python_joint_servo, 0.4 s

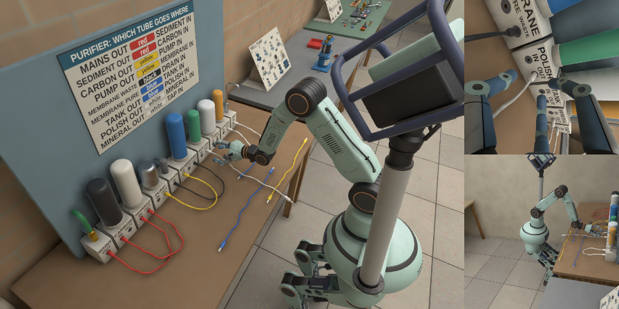R joints 8 34 121 -9 -56 52, 611 -65 884, 94 -2 -33, 21 -75 63, 47, tips 0 -52 147, 18 11 147, -18 11 146. Torso joints 204. Base. Camera 48 754 1766, 37 -63 -68, -86 -51 0
arm.servo_j([0.144, 0.591, 2.106, -0.149, -0.974, 0.903])
arm.gripper.move(0.047)
arm.move_thumb(0.000, -0.052, 0.147)
arm.move_index(0.018, 0.011, 0.147)
arm.move_middle(-0.018, 0.011, 0.146)
torso.move(0.204)
base.move(0.000, 0.000, 0.000)

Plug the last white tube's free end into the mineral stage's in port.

arm.servo_j([0.120, 0.400, 2.070, -0.118, -0.425, 0.617])
arm.move_thumb(0.000, -0.053, 0.147)
arm.move_middle(-0.019, 0.011, 0.147)
